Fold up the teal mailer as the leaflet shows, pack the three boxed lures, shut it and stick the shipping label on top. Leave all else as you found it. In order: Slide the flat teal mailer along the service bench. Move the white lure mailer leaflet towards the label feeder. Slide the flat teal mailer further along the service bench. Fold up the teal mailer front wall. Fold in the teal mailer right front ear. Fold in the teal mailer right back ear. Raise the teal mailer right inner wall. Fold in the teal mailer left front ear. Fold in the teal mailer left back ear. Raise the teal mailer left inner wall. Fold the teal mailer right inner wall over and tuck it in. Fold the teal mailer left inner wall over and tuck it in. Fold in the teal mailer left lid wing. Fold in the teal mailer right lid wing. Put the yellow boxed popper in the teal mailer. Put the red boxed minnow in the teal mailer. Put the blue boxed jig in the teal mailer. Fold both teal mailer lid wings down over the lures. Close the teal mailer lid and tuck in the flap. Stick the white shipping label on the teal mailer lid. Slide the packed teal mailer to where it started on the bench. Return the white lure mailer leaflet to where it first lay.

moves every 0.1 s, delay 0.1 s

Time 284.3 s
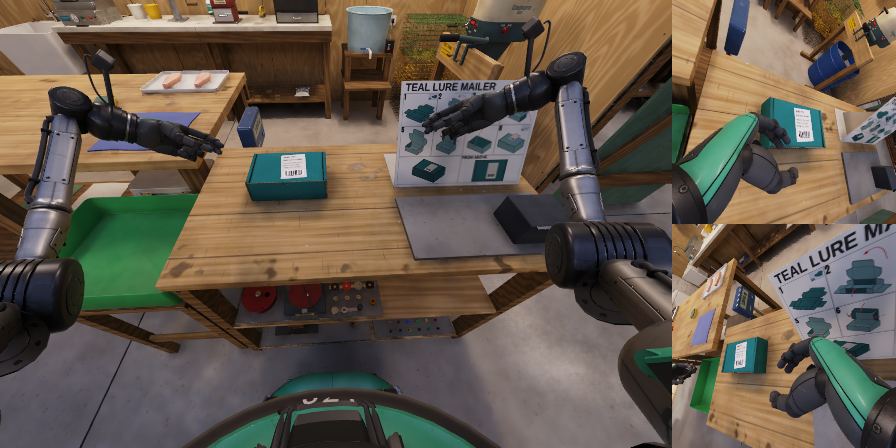C550 R554565379411537473494551586036t515522624i523572625m506572625r490540566l479539559e584565292 L423574371592537485507450414037t515479624i524428625m507427625r490460567l478461559e399568277 E497546

B516442498
B517437498
B518433498
B519431498
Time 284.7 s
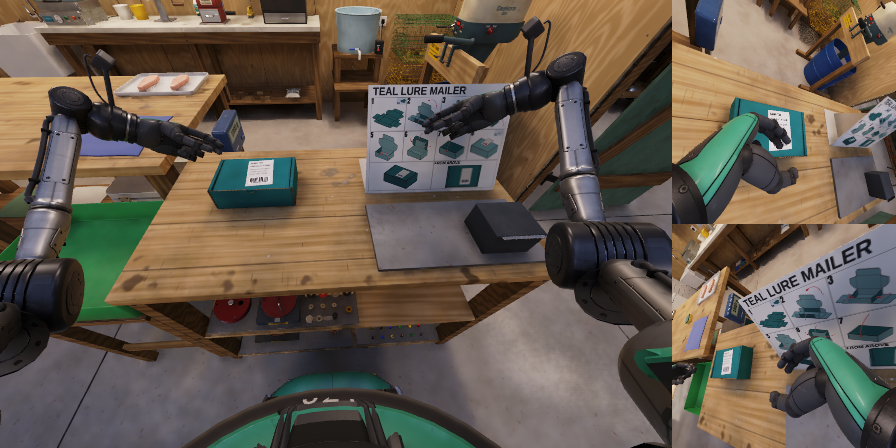C550 R554565379411537473494551586036t515522624i523572625m506572625r490540566l479539559e586565293 L423574371592537485506450414037t515479624i524428625m507427625r490460567l478461559e401568278 E497546

B520430498
B520430498
B519430498
B518431498
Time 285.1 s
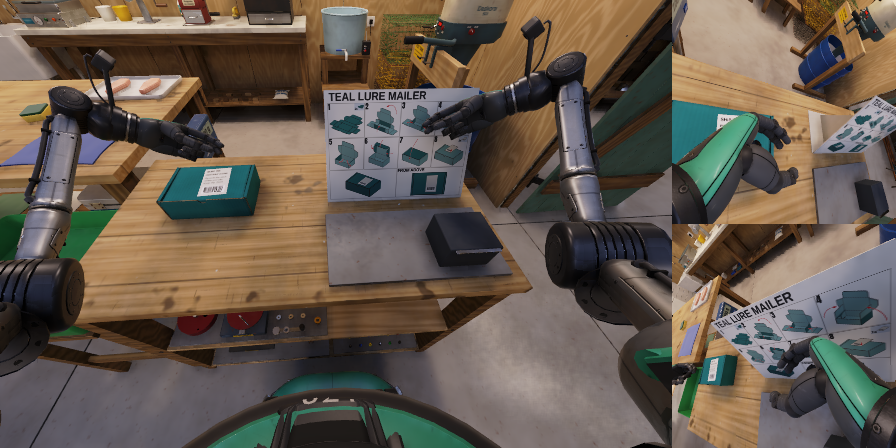C550 R554565379411537473494551586036t515522624i523572625m506572625r490540566l479539559e586565292 L423574371592537485507449414037t515479624i524428625m507427625r490460567l478461559e401568278 E497546

B518434498
B517439498
B516443499
B514449499
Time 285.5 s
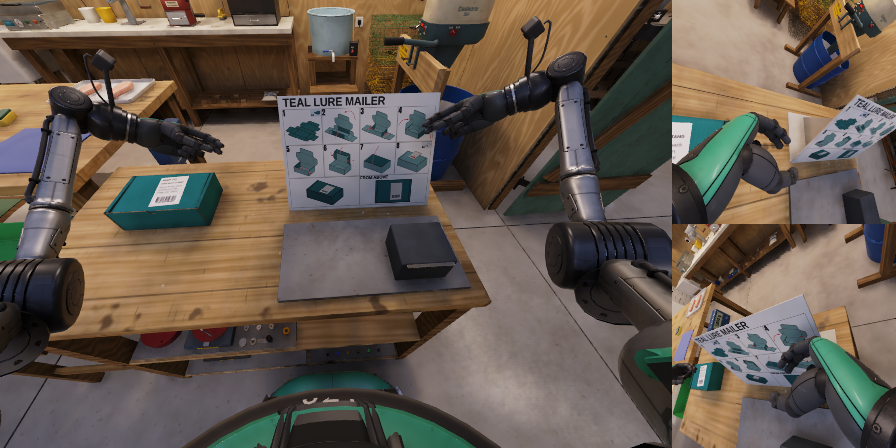C550 R554565379411537473494551586036t515522624i523572625m506572625r490540566l479539559e585565292 L423574371591537485507450414037t515479624i524428625m507427625r490460567l478461559e401568278 E497546

B513455499
B511462498
B508469499
B506478499
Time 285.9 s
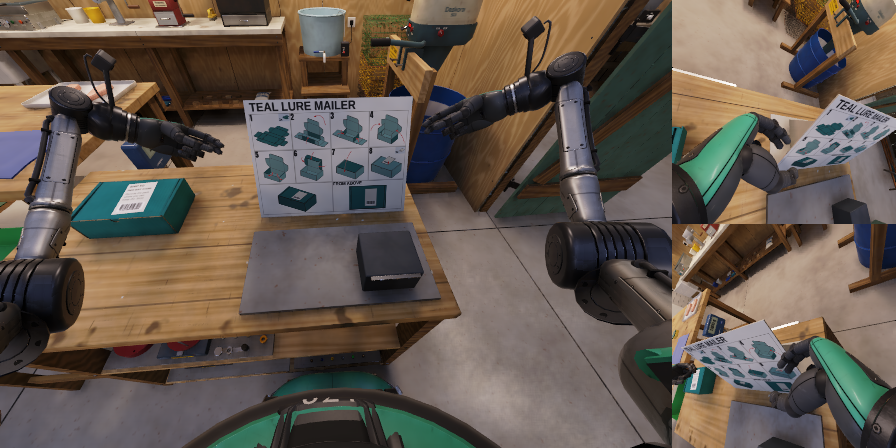C550 R554565379411536473494551586036t515522624i523572625m506572625r490540566l479539559e585565292 L423574371591538485507449414037t515479624i524428625m507427625r490460567l478461559e400568278 E497546

B504487500
hold
hold
hold
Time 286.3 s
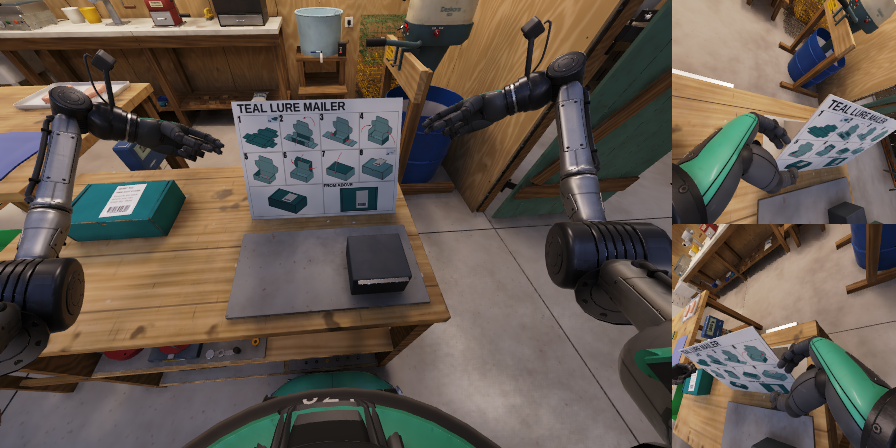C550 R554565379411537473494551586036t515522624i523572625m506572625r490540566l479539559e585565292 L423574371592537485507449414037t515479624i524428625m507427625r490460567l478461559e401568278 E497546

hold
hold
hold
hold
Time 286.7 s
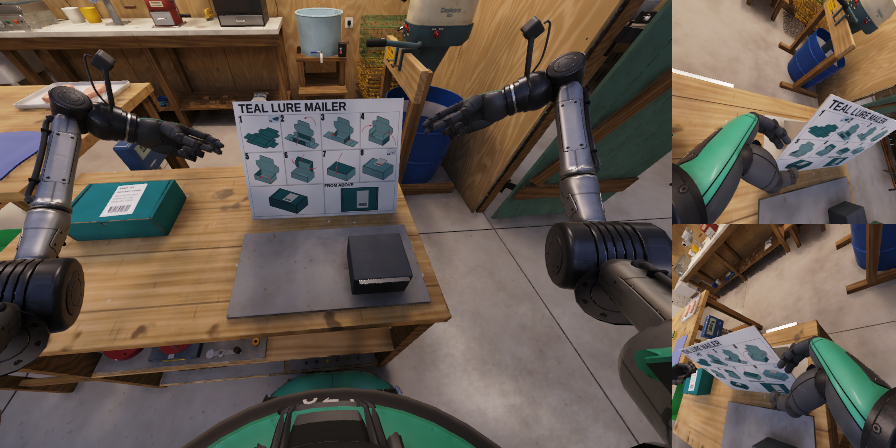C550 R554565379411537473494551586036t515522624i523572625m506572625r490540566l479539559e586565293 L423574371592537485507450414037t515479624i524428625m507427625r490460567l478461559e401568278 E497546

hold
R499500500 L499501500
R500507500e497509502 L500507500e503509502
R501516500e496520503 L501515500e505521504
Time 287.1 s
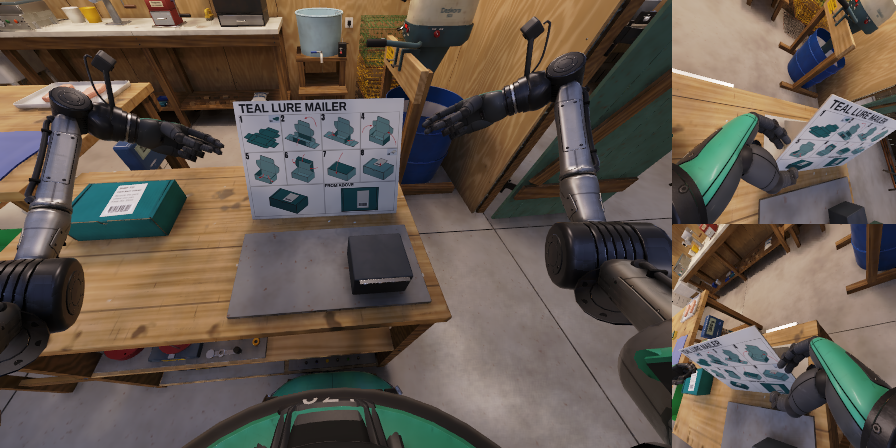C550 R554565379411537473494550586036t515522624i523572625m506572625r490540566l479539559e586565293 L423574371592537485507450414037t515479624i524428625m507427625r490460567l478461559e401568278 E497546

R500523501499500500500e496528504 L501522500499500500500e505530505
R500518501e497526505 L500518501e504528505
R500509500e497519504 L500510500e504520504
R500500498501500500500e497508502 L499500499501500500500e503508502
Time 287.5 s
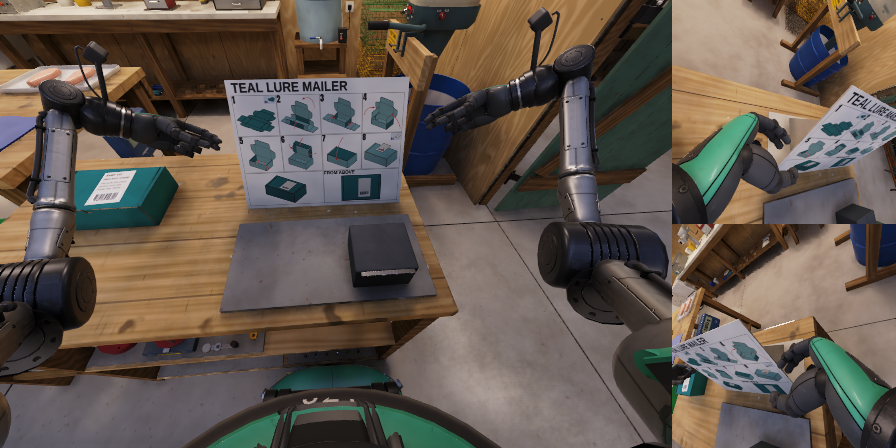C552 R554565376411537472495551586036t515522624i523572625m506572625r490540566l479539559e584566290 L423574368592537485507449414037t515479624i524428625m507427625r490460567l478461559e403569276 E497546

L500497498
hold
hold
hold
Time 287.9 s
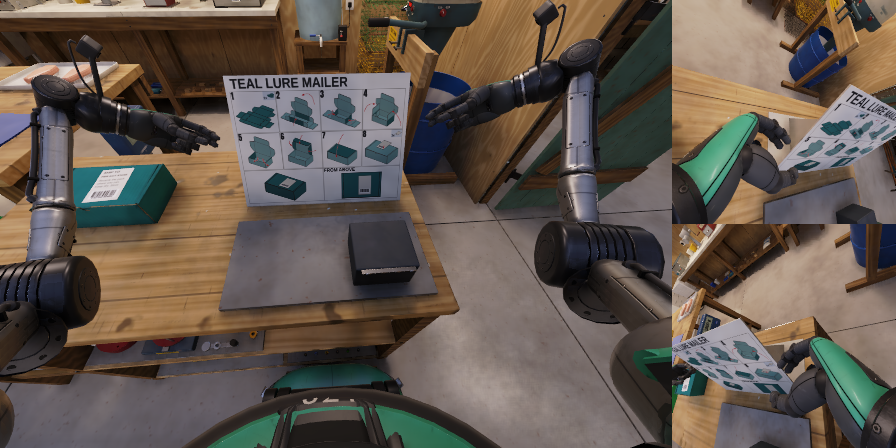C552 R554564376411537473495551586036t515522624i523572625m506572625r490540566l479539559e584567291 L423573368592537485507450414037t515479624i524428625m507427625r490460567l478461559e404571277 E497546

R500500501 E501496
E502478
E504456
E505444
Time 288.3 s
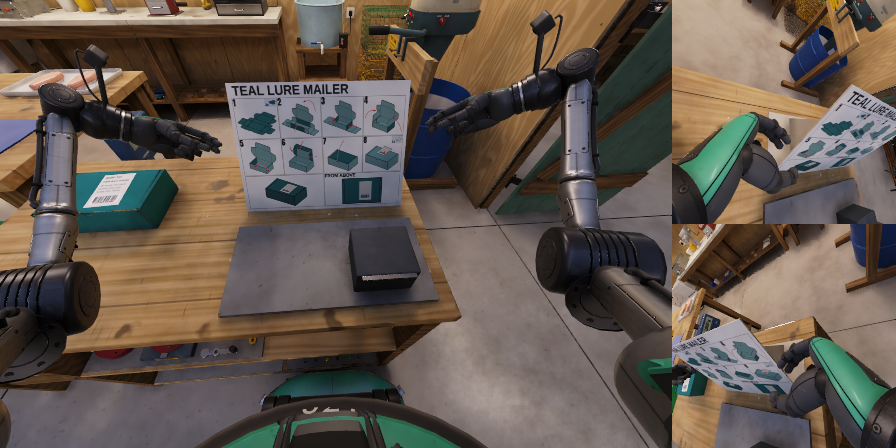C550 R555565375411537473495551586036t515522624i523572625m506572625r490540566l479539559e584568290 L424574367592537485506450414037t515479624i524428625m507427625r490460567l478461559e404572277 E497543

E505453
hold
hold
hold
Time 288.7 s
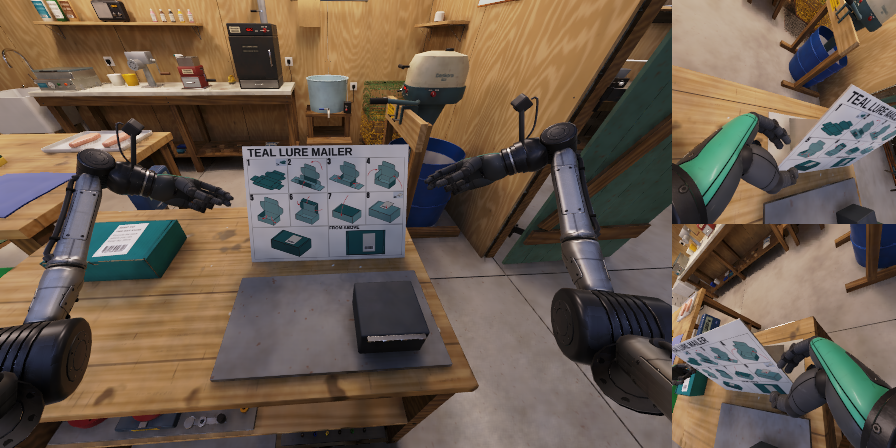C539 R558568372410537475497551586036t515522624i523572625m506572625r490540566l479539559e585571286 L426577367591537483505450414037t515479624i524428625m507427625r490460567l478461559e405575276 E498533

hold
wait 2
R495510510 L508500519
R489520521500499500500 L517501535t500498500i500502500m500503500
R486526527 L527501530t500497500i500501500m500502500r500500499
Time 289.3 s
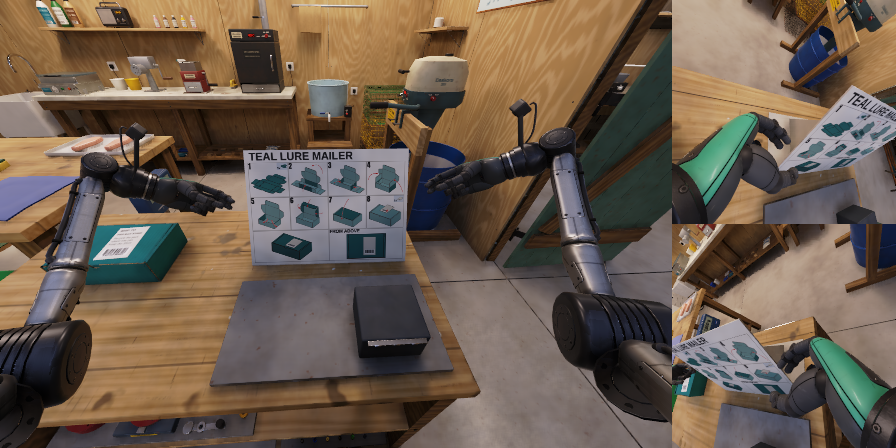C539 R557569373410537475497550586036t515522624i523572625m506572625r490540566l479539559e585571287 L427577370591537483504450414037t515479624i524428625m507427625r490460567l478461559e407573279 E498532

R486524525t500502500i500498500m500498500 L531501513t501490498i499504499m500505498r500500497l501499498
R479514514500500500500t500503500i500499500 L529499502t500497500i500504500m500504500r499500500l500500501
R472504503t500509499i500496500m500495499r500500498l500501498 L524498500t500497500i500502500m500502500r499500500l500500501
R470500499t500503500m500496500r500500501l500500501 L514499499t500490498i500505499m500505499r500500498l500500499
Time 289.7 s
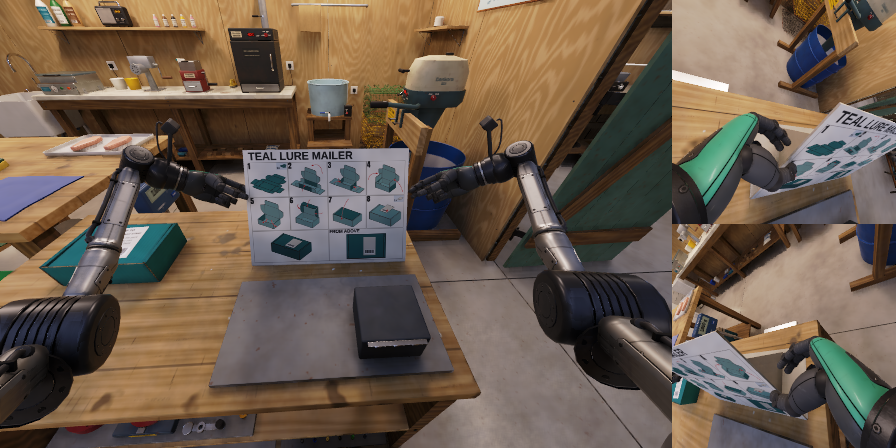C539 R550579382411536473495551586033t515523624i523571625m506571625r490540566l479539559e578566292 L439577377591537483504449414025t516472623i523431625m507432624r490460565l479461558e413571284 E498532

R475500499t500507499i500496500m500496499r499500500l501500500 Lt500499501i500503501m500503501r501500500l501500500
R485499500t500498500i500499500m500499500r500500501l500500501 Lt500500501i500502501m500503501r500500501
Rt500504499i500498499m500498499 Lt500501502i500503501m500503501
Rt500497501i500500501m500501501 Lt500497500i500506500m500505500l500500501
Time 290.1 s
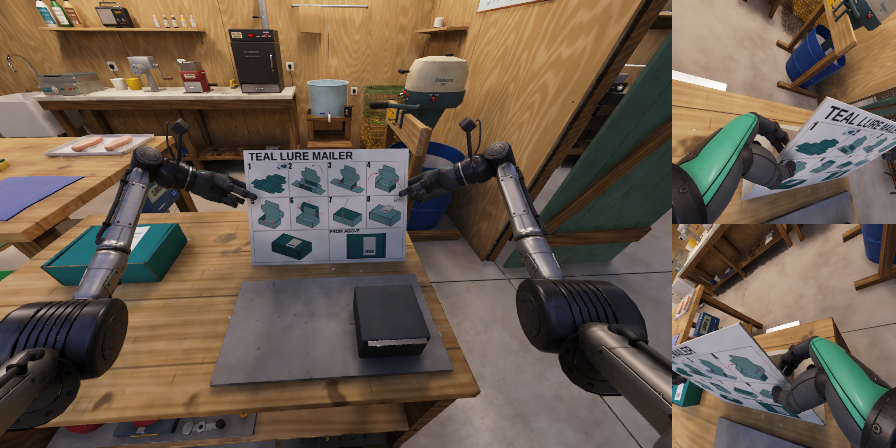C539 R540579382411537474495551586022t515529623i523567625m506566625r490540565l479539559e575570292 L442578377591537483504449414020t515470624i523435626m507436625r490460565l479461559e414572284 E498532

Rt500499501i500499501m500499501 Lt500496500i500506500m500505500
Rt500502501i500496501m500497501 Lt500495500i500506500m500505500
Ri500494499m500495500 Li500506500m500505500
Rt500505500i500493500m500495500 Lt500496500i500506500m500506500
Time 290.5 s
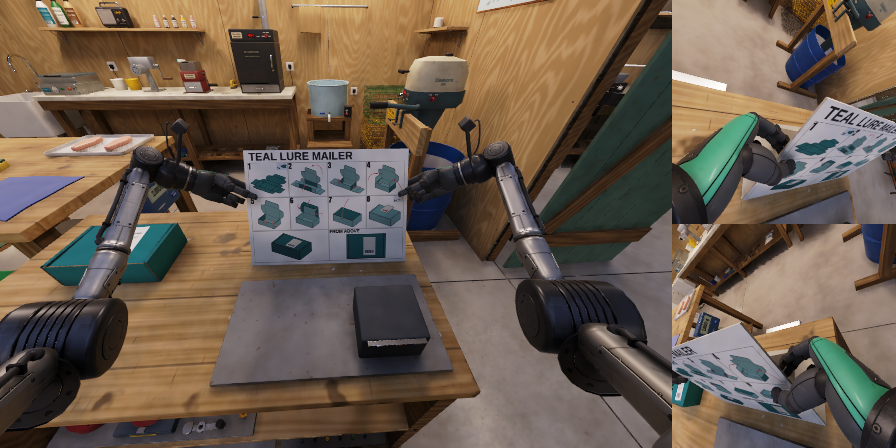C539 R540579382411536474495551586022t515529624i523565626m506565625r490540566l478539559e575570292 L442577377591537483504450414009t515466624i523441626m507442625r490460566l479461560e414572284 E498532

Rt500505500i500494500m500495500 Lt499500500i500506500m500506500
Ri500495500m500495500 Lt500494498i500504498m500502498
Rt500504500i500493500m500494500 Lt501484494i498507496m499505496r500500498l500500498
Rt499505500i500494500m500494500 Lt503475489i497510494m499509494r500500497l501500497
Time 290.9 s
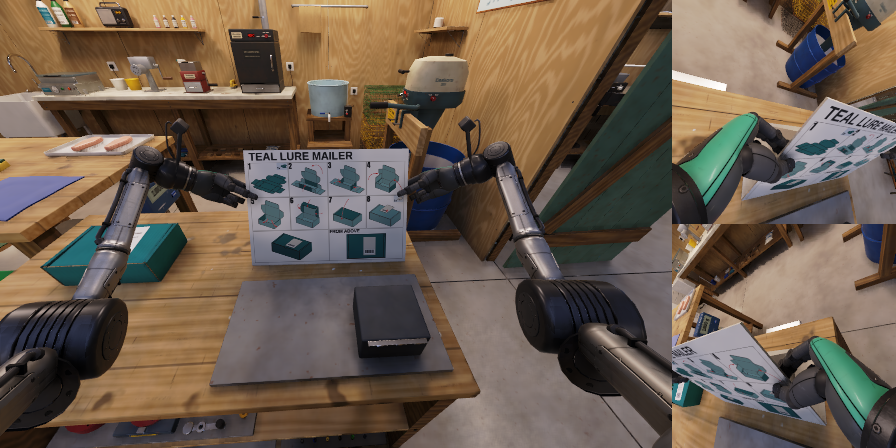C539 R540579382411536474495551586008t516535625i524557626m506558626r490540566l478539559e575570292 L442577377591537483504450414000t515463624i524448625m507448625r490460566l479461560e414572284 E498532

Rt499503500i500495500m500494500 Lt503474488i497512494m499510494
Rt500504499i500497499m500499499 Lm499511494r500500497l501499497
Rt501512495i498494497m499496497r500500498l500500499 L500500501t503476489r500500497
Rt502522490i497489494m499492494r500500497l501500497 Lm498510495l500500498
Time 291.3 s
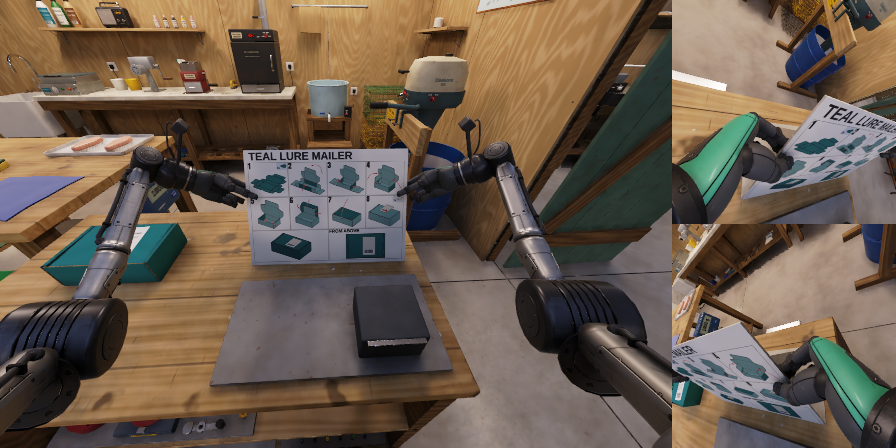C539 R540578382411536474495551586001t515536625i524552626m506553626r490540566l478539559e575570292 L442577377591537483504450414000t515461623i524448625m507448624r490460563l479461556e414572284 E498532

Rt503527488i496487494m499489494 Lr500500497l500500498
Rr500500497l501501497
Ri497486494r500500497 Lr500499497l500499498
R501500500l500500498 L500499500
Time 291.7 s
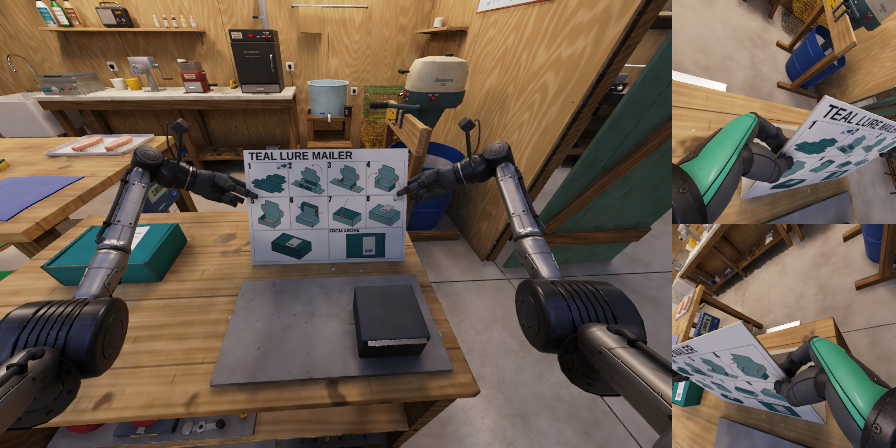C539 R540578382411536474495551586000t515539624i521551625m506552624r490540562l479540556e575570292 L443577378591537483505450414000t515461623i524448625m504448624r490460559l479460553e414572284 E498532

R501495502r500500497l500500498 L500494501
R500487503 L499487502t503476489r500499499l500499499
R500474502t502525488r500501497l500501498 L499474502
R500464500 L499465501
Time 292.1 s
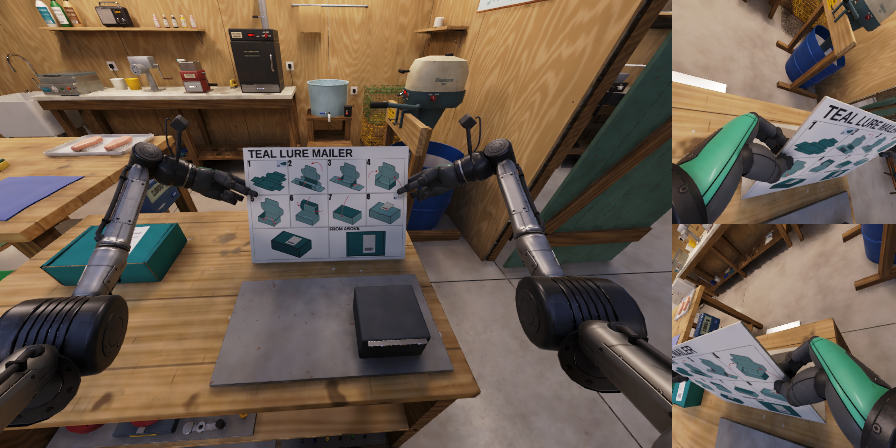C539 R540576382411536474495551586000t516539624i524551625m506552624r491540559l479540554e575569292 L443575378591537483505450414000t515461623i524448625m504448624r490459557l478459552e414570285 E498532

R501458500 L500459500t503476489r500499499l500500499
R501460498r499501499l500501499 L500460497
R501471491 L500465484
R501481482500501500500 L500473472500501500500
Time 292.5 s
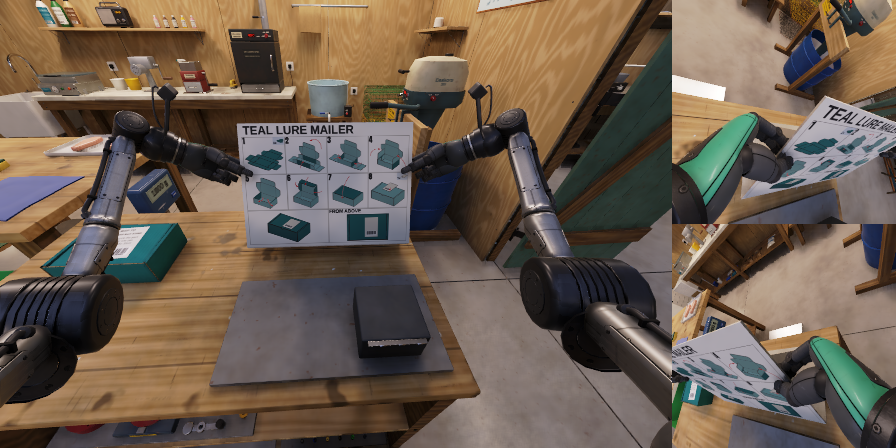C539 R540561383411537474496551586000t515539624i524551625m506552624r490541557l478541552e575562295 L443560378591537483505450414000t515461623i524448625m504448624r490458556l478458551e414564288 E498532

R502487477r500501499l500500499 L500485476
R502487478
R502492487
hold
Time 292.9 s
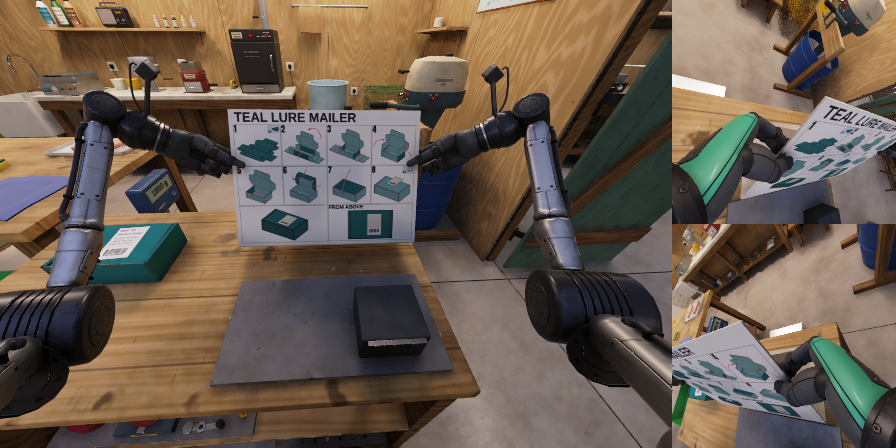C539 R541554375411537475497551586000t515539624i524551625m506552624r490542556l478542551e577567293 L443552370591538483505450414000t515461623i524448625m504448624r490458556l478459551e411567285 E498532

R501500499
hold
hold
hold
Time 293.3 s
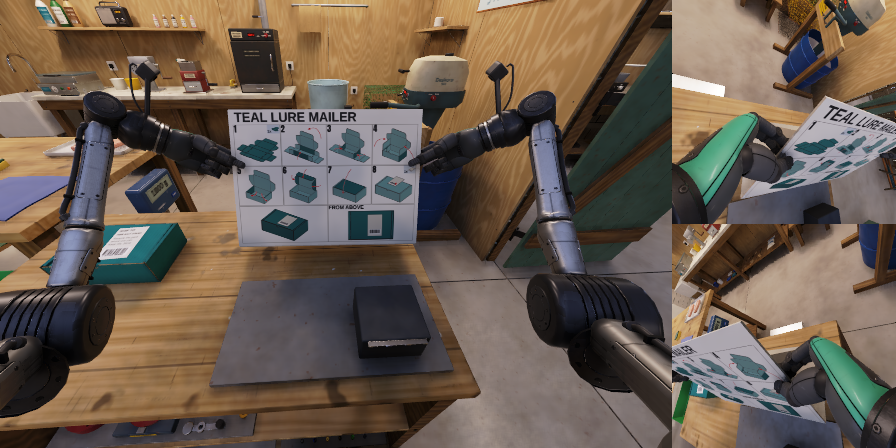C539 R541554373411537475497551586000t515539624i524551625m506552624r490542556l478542551e578568292 L443553370591537482504450414000t515461623i524448625m504448624r490458556l478459551e411567285 E498532

B499502500
B497506500
R500499500 B496511500
B494516501
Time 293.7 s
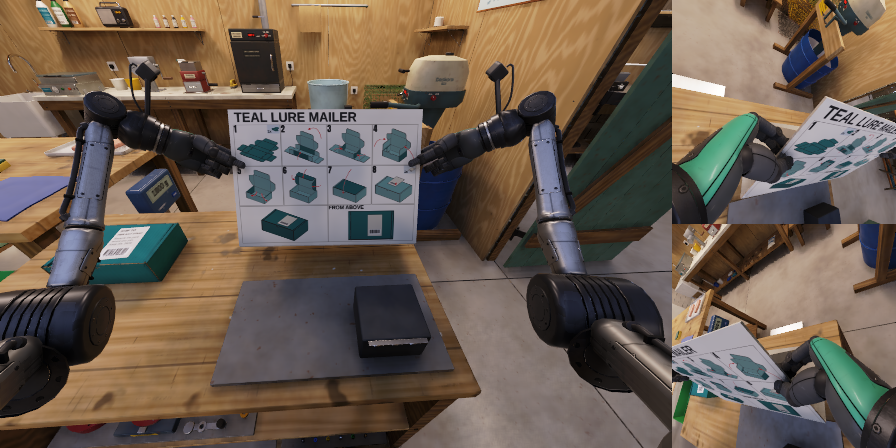C539 R541554373410537475497551586000t515539624i524551625m506552624r490542556l478542551e577568291 L443553370591538482504449414000t515461623i524448625m504448624r490458556l478459551e411567285 E498532

Lt502476489i496513494m501511494r499499500 B492521501
B489526501
B488530501
Lm498509495 B486534501
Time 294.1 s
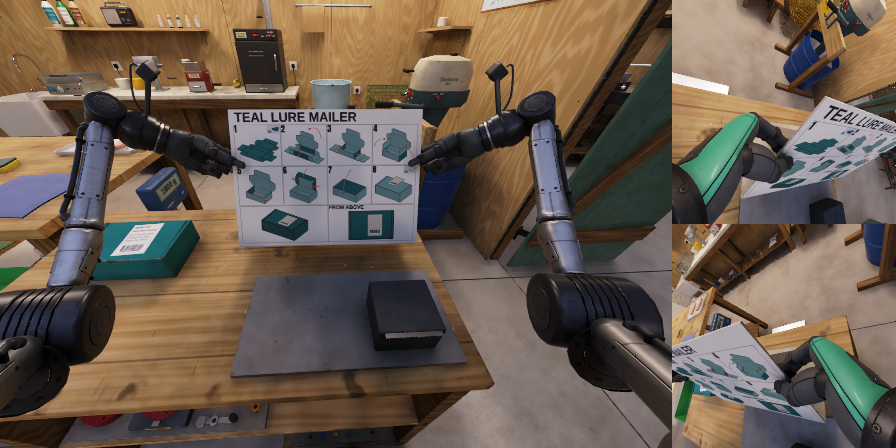C539 R541554374410537475497551586000t515539624i524551625m506552624r490542556l478542551e577567292 L443553370591537482504449414000t515461623i522448625m507448624r490457556l478458551e411567285 E498532

B485538501
B484541502
Rt502524489m499489493r500501500 Lm500511494 B483544502
B481547502
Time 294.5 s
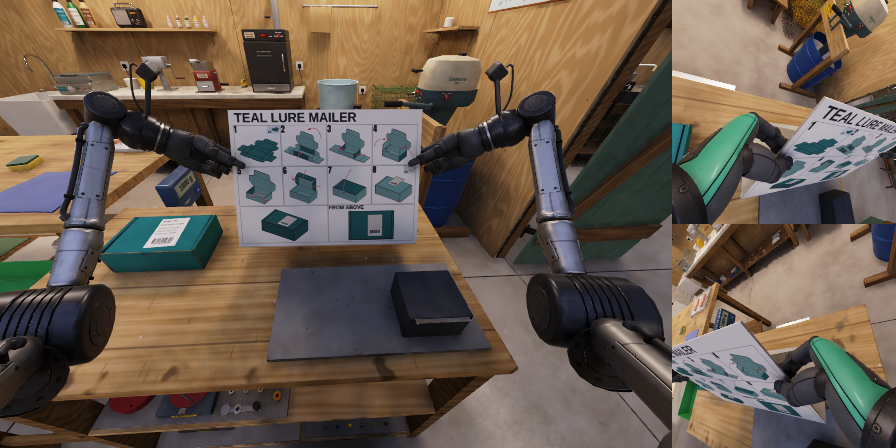C539 R541554374410537475497551586000t515539624i524551625m506552624r490543556l478542551e575568291 L443553370591537482504450414000t514460623i522448625m505448624r489457556l478458551e409567284 E498532

B480550502
B479552502
B478554502
B478555502
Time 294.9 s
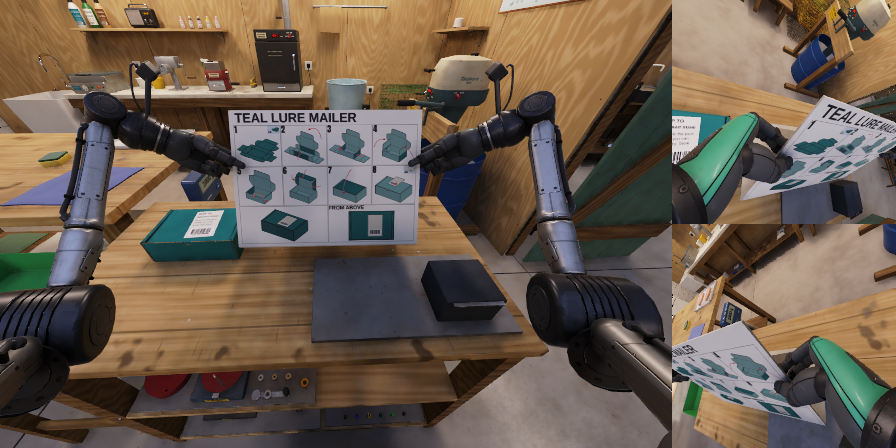C539 R541554374410537475496551586000t515539624i524551625m502551624r490543556l478542551e577568292 L443553370591537482504450414000t514460623i522448625m505448624r489457556l478458551e411567285 E498532

B478556502
B477557502
Rt501525489i496485493m503489493 B477557502
B477556502
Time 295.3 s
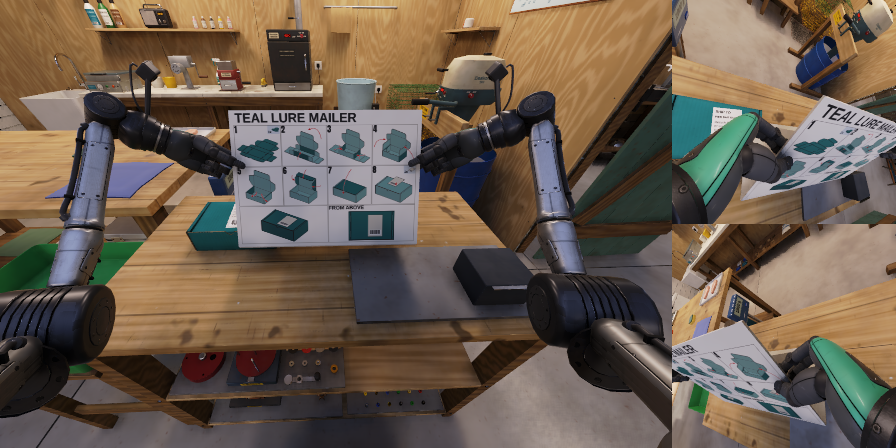C539 R541554374410537475496551586000t515539624i524551625m502551623r490543556l478542551e578568292 L443553370591537482504449414000t514460623i522448625m505448624r489457556l478458551e411567285 E498532

B478556502
B478555502
B479553502
B480550502
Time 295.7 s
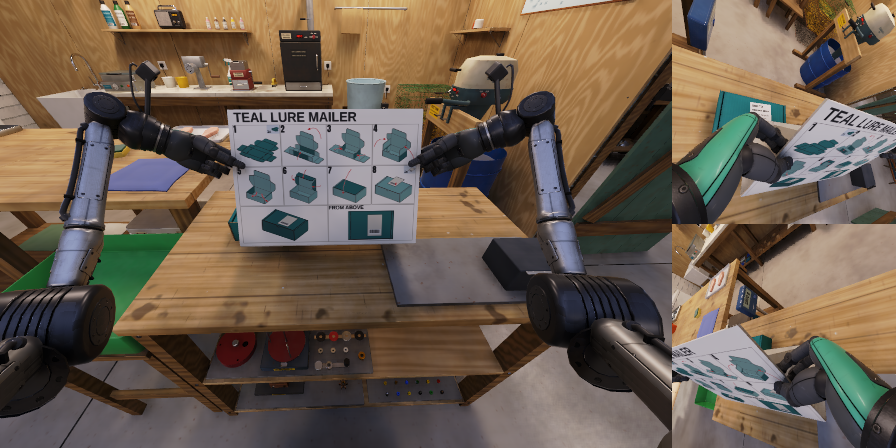C539 R541554374410537475496551586000t515538624i527549625m502550623r490543556l478542551e578568292 L443553370591537482504450414000t514461623i522448625m505448624r489457556l478458551e411567285 E498532

B481548502
Rt501526488i493486492m503488493 B482545502
B483542501
B484539501
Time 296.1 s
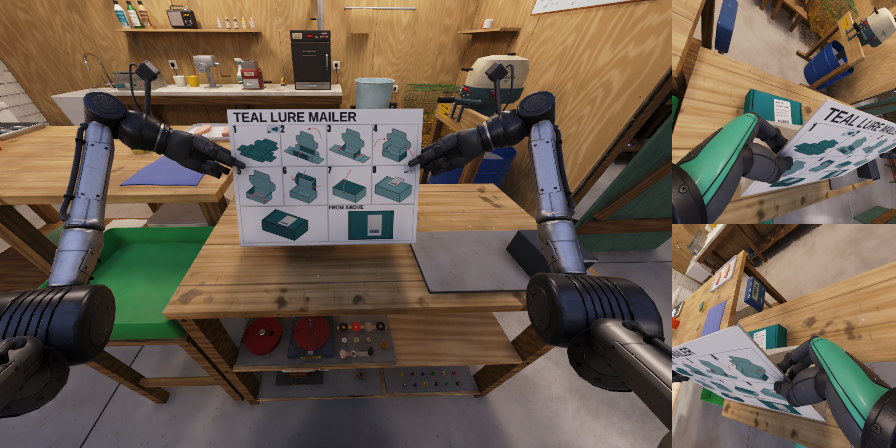C539 R541554374411537475497551586000t515538624i525550625m503551623r490543556l478542551e578568292 L443553370591537482504450414000t514461623i522448625m505448624r489457556l478458551e412567285 E498532

Ri498486493m501490494 B486536501
B488531502
B489527501
Ri502487495 Lt501476489i499512494m500510494 B491522501
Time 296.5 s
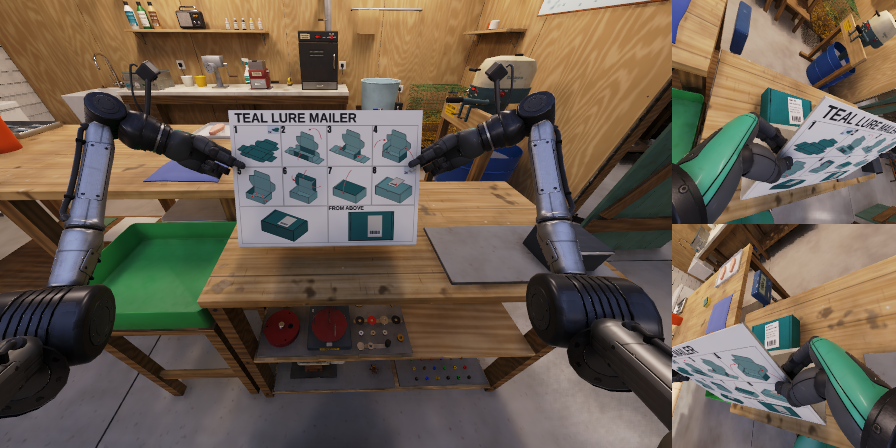C539 R541554374411537475496551586000t513539624i518551624m504551623r490543556l478542551e578568292 L443553370591537482504450414000t514461623i522448625m505448624r489457556l478458551e412567286 E498532

B493518501
B495513501
Rt501525489i497485493m502489494 B497508500
hold
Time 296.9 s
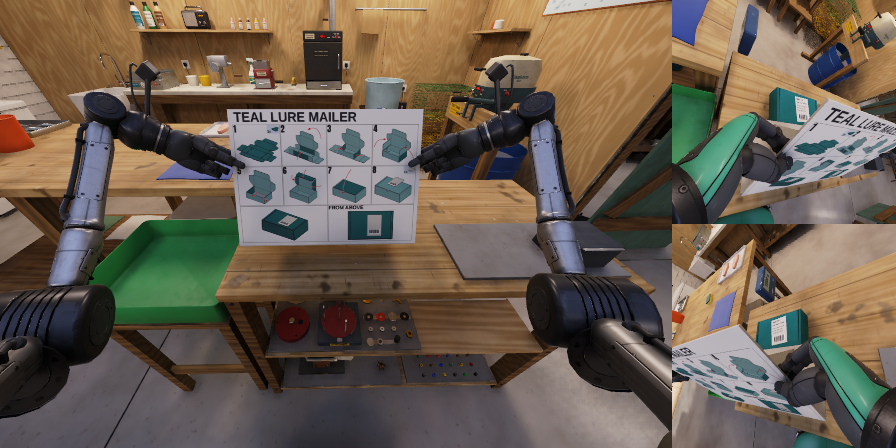C539 R541554374411537475496551586000t514538624i523550625m503551623r490543556l478542551e578568292 L443553370591537482504450414000t514461623i524449624m506448624r489457556l478458551e412567285 E498532

Ri498486493m500491495
Rt502526488i501488494m497495498
hold
Ri499487494m498493496
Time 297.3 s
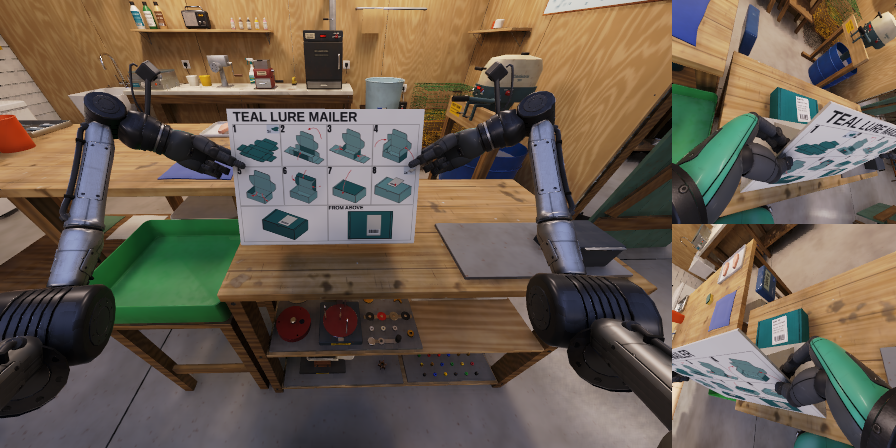C539 R541554374410537475496551586000t513538624i522550625m507552624r490543556l478542551e577568292 L443553370591538482504450414000t514461623i524449624m506447624r489457556l478458551e411567285 E498532

Rm499491495
hold
hold
R493508496 L493508494
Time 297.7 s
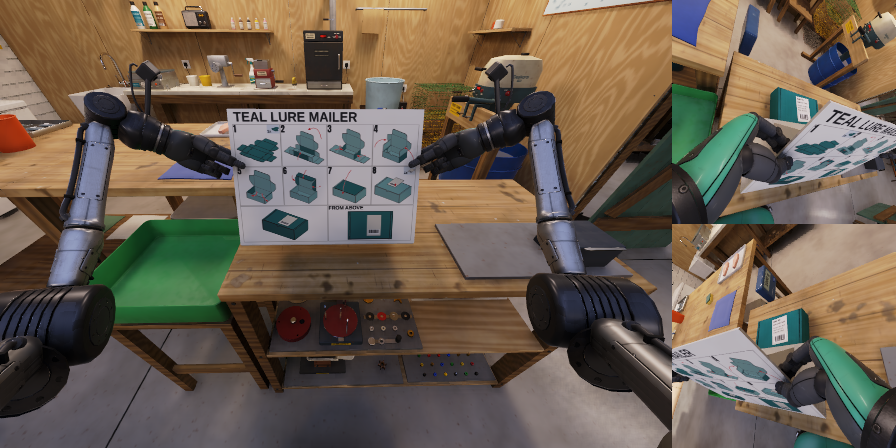C539 R541554374410537475497551586000t513539624i522550625m506552624r490543556l478542551e578568292 L443553370591537482504450414000t514461623i524449624m506447624r489457556l478458551e411567285 E498532

R486518493500499500500 L486518490500499500500t502476489i497511495m499510495
R488528494 L487529491
R495534498 L494535496
R501539500 L500539499
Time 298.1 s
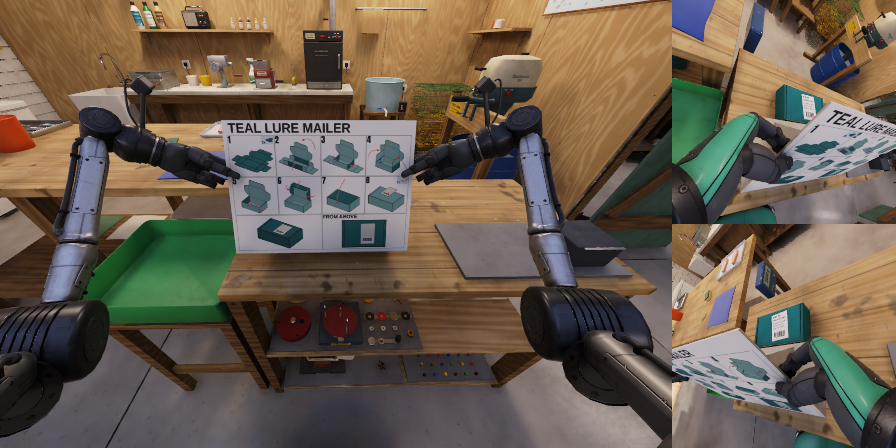C539 R537561372411537474496551586000t513539624i522550625m506552624r490543556l478542551e577573289 L439560368591538483505450414000t514460623i524449624m507447624r489457556l478458551e410572281 E498532

R502539500t504525489m499490495 L501538500
R502529499 L500529499
R500517499 L499518499
R500509499 L499509499
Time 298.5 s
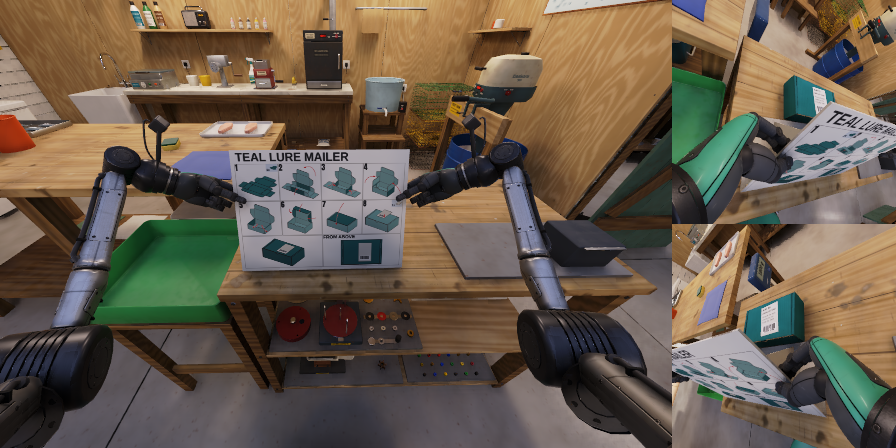C539 R537576372411536474496551586000t513539624i522550625m506552624r490543556l478542551e576579285 L439575367591538483505449414000t514460623i524449624m507447624r489457556l478458551e410578277 E498532

R500508499 L499507499
R501505499
hold
hold
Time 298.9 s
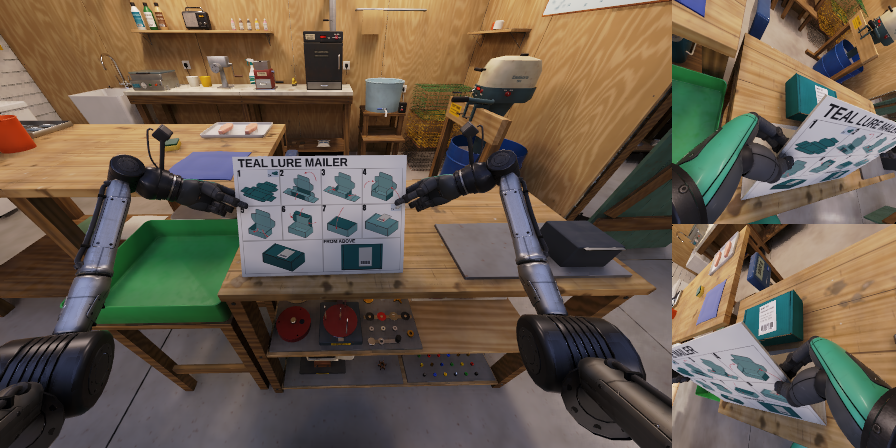C538 R537578372410536474496550586000t514538624i522550625m506551624r490543556l478542551e576580285 L439578368591537483505450414000t515461623i524448625m507448624r489457556l478458551e410580277 E498532

Rt501520492i499490496m500494497 L500503500t501481492i497509496m499507496
Rt500507498i500496499m500498499 Lt500493498i499503499m500502499
Rt500499500i499500500m500501500 Lt500501500i500499500m500499500
Rt499499500i499501500 L500503500i500499500m500499500
Rt499499500i500502500m500502500 Lt499501500i500498500m500498500
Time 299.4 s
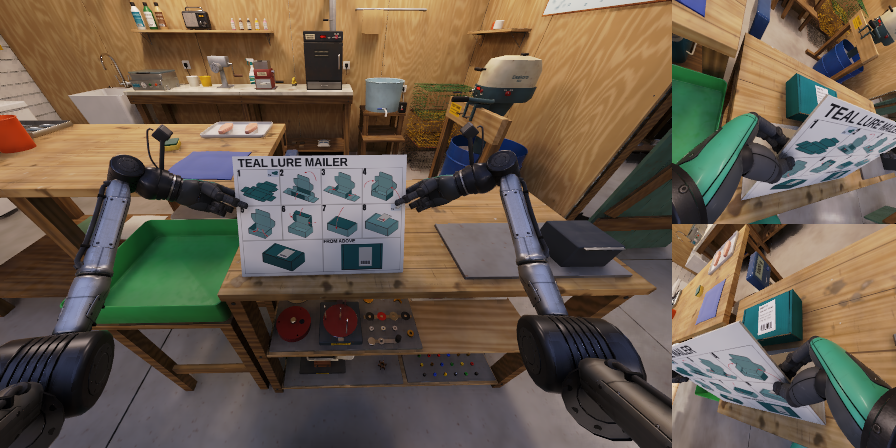C539 R537579372411536474496551586001t516536625i522551625m506552624r490543556l478542551e576580284 L439578367591538483505450414001t516463624i524447625m507447624r489457556l478458551e410579276 E498532

Rt499499499i500503500m500503500 Lt499501499i500497500m500497500
Rt499496499i500508500m500506500r500499501l500499501 Lt499505499i501493500m500493500r500501501l500501501
Rt500489499i500514500m500512501r500499502 Lt499512500i500487501m500488501r500500503
Rt500488500i501515500m500514501r500498506l501498505 Lt499513501i500487501m500487501r500502506l500501504
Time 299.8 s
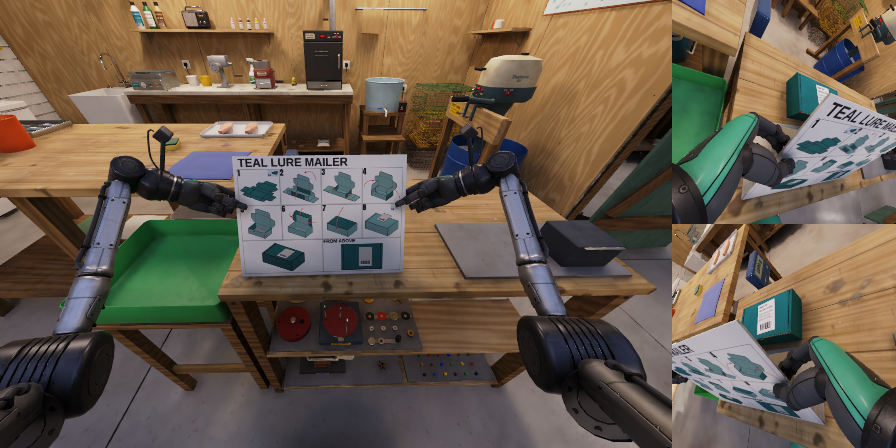C539 R537579372411537474496551586014t515530624i522560625m506559624r490542557l478541551e576581284 L439578367591538483505450414015t515469623i525439625m507439624r490458557l477459551e410580276 E498532

Rt500493500r500499504l501499504 Lt500507501r500501503l502502505
Rm500505501r500499507 Li499496500r501503504l501501505
Ri501501500r500499505l500500502 Lm499499500r501502503
R501500500t500498500i501503500m500503500r500499503 L499500500t500501500i500498500m499498500r500501503l500500503
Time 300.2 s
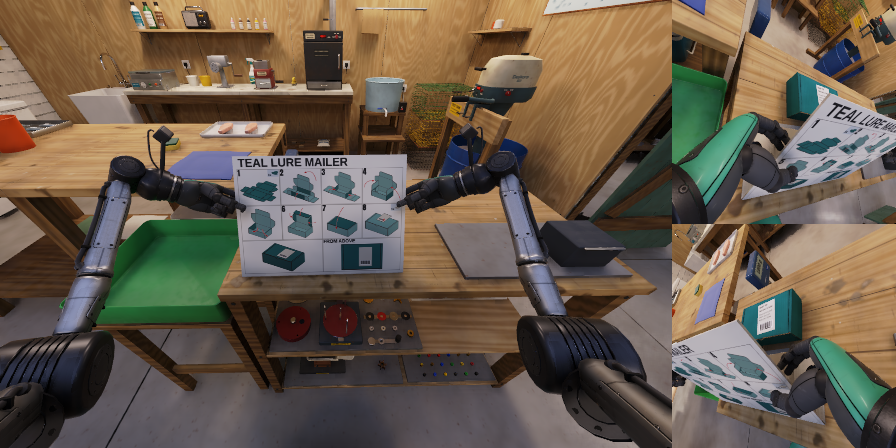C539 R537579372411537474496551586031t515523624i523570625m506569625r490540565l478540556e576581284 L439578367591538483505450414031t515476624i524430626m507430625r490461563l478461557e410580276 E498532

R509500498t500493501i500508500m500508500r500500501l500500502 L491499500t500507500i500493500m500493500
R518499497500501500500t500497501i500503500m500504500 L482498499t500502500i500498500m500498500r500499502
R528498498t500494500i500506500m500506500l500500502 L472496499501501500500t500506500i500494500m500494500
R534496498t501498500i500502500m500502500 L467495497t500502500i500498500m500498500
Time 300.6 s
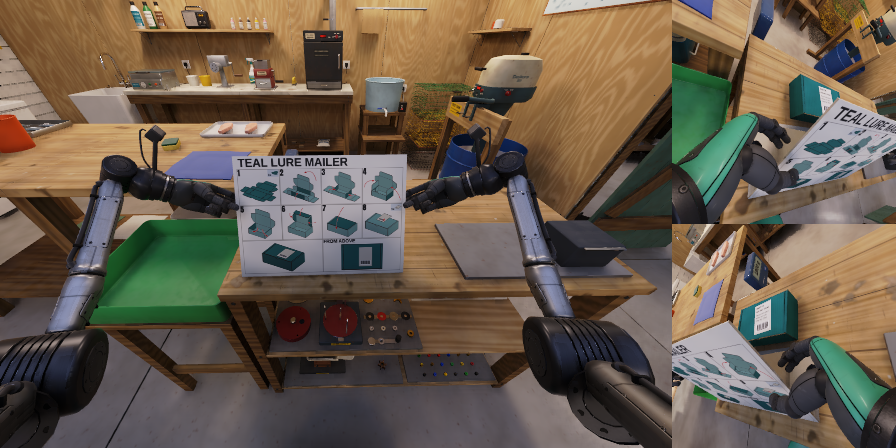C539 R542579371411537475496551586041t514519625i524575625m506575625r490540566l478540558e578581283 L434578367591538483505450414039t515480624i524426626m506426625r490460565l478461559e409579276 E498532

R537493490t501493500i500507500m500507500 L465493488500500500500t500507500i500493500m500493500
R534490480t500498500i500502500m500502500 L467491477t500502500i500499500m500499500
R530488468t500494500i500506500m500506500 L472488466t500506500i500494500m500494500
R525485461t500498500i500502500m500502500 L478486459t500502500i500498500m500498500
